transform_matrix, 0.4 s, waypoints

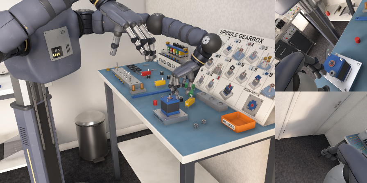R 560 -183 384, 0 0 -100, 100 0 0, 96, tips 15 -12 123, 21 106 124, 4 106 125, -13 107 122, -28 104 102. L 555 187 131, 1 -1 -100, 92 38 0, 22, tips 15 -28 124, 24 -65 125, 7 -66 125, -10 -40 66, -21 -39 60. Base. Camera 939 -806 575, -47 80 -38, 87 49 -5
right matrix: 0.000 1.000 -0.001 0.560 1.000 0.000 0.000 -0.183 0.000 -0.001 -1.000 0.384; gripper: 0.096; thumb: 0.015 -0.012 0.123; index: 0.021 0.106 0.124; middle: 0.004 0.106 0.125; ring: -0.013 0.107 0.122; little: -0.028 0.104 0.102
left matrix: -0.380 0.925 0.005 0.555 0.925 0.381 -0.009 0.187 -0.011 0.001 -1.000 0.131; gripper: 0.022; thumb: 0.015 -0.028 0.124; index: 0.024 -0.065 0.125; middle: 0.007 -0.066 0.125; ring: -0.010 -0.040 0.066; little: -0.021 -0.039 0.060
base: 0.000 0.000 0.000

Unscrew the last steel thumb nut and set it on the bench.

right matrix: 0.000 1.000 -0.001 0.559 1.000 0.000 0.000 -0.183 0.000 -0.001 -1.000 0.383
left matrix: -0.140 0.990 -0.007 0.534 0.990 0.140 0.000 0.199 0.001 -0.007 -1.000 0.117
